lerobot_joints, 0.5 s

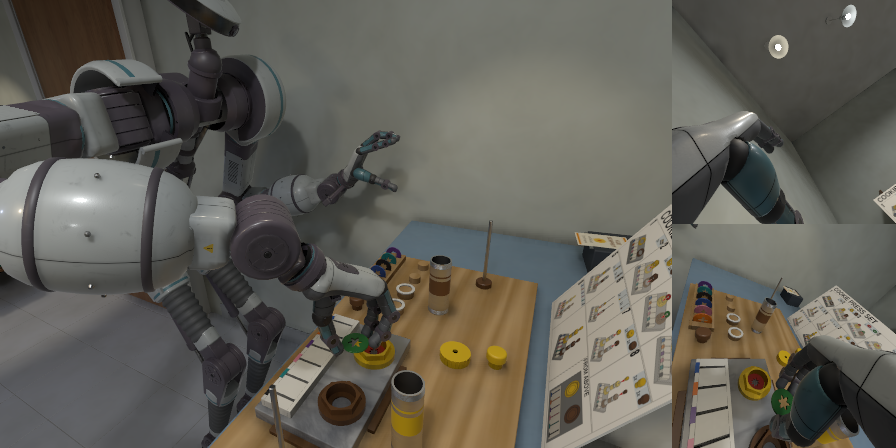R joints 127 71 -113 117 91 -37 -8, 646 -265 131, 2 3 -100, 64 77 3, 38, tips 21 27 153, 34 85 154, 9 86 155. L joints -9 13 17 141 12 21 5, 477 313 251, 100 -1 -1, -1 9 -100, 119, tips 21 14 152, 30 -130 154, 6 -130 154. Torso joints 424. Base. Camera 876 -690 543, -47 79 -40, 87 49 -5
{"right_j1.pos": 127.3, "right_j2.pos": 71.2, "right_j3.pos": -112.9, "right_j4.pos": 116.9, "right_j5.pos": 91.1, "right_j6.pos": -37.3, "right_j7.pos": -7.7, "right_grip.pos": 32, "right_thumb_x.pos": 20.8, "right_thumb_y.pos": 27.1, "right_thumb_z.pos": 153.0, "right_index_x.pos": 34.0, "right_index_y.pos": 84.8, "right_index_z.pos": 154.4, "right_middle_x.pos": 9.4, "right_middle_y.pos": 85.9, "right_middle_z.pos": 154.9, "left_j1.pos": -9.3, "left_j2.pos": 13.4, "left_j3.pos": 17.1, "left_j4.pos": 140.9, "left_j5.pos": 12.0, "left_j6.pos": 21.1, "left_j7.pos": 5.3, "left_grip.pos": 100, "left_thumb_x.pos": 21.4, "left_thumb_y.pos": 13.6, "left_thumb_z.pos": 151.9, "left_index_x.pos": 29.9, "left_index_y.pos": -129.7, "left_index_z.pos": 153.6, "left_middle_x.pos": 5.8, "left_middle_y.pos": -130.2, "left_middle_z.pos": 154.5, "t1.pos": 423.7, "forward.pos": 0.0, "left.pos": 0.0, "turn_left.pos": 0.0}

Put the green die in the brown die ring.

{"right_j1.pos": 126.0, "right_j2.pos": 73.8, "right_j3.pos": -115.8, "right_j4.pos": 112.9, "right_j5.pos": 96.7, "right_j6.pos": -34.9, "right_j7.pos": -18.6, "right_grip.pos": 19, "right_thumb_x.pos": 20.7, "right_thumb_y.pos": 30.1, "right_thumb_z.pos": 152.5, "right_index_x.pos": 33.8, "right_index_y.pos": 83.6, "right_index_z.pos": 154.1, "right_middle_x.pos": 9.3, "right_middle_y.pos": 84.7, "right_middle_z.pos": 154.3, "left_j1.pos": -9.2, "left_j2.pos": 13.3, "left_j3.pos": 17.2, "left_j4.pos": 141.1, "left_j5.pos": 12.0, "left_j6.pos": 20.8, "left_j7.pos": 5.3, "left_grip.pos": 100, "left_thumb_x.pos": 21.4, "left_thumb_y.pos": 13.5, "left_thumb_z.pos": 151.9, "left_index_x.pos": 29.9, "left_index_y.pos": -129.6, "left_index_z.pos": 153.6, "left_middle_x.pos": 5.8, "left_middle_y.pos": -130.1, "left_middle_z.pos": 154.5, "t1.pos": 421.1, "forward.pos": 0.0, "left.pos": 0.0, "turn_left.pos": 0.0}
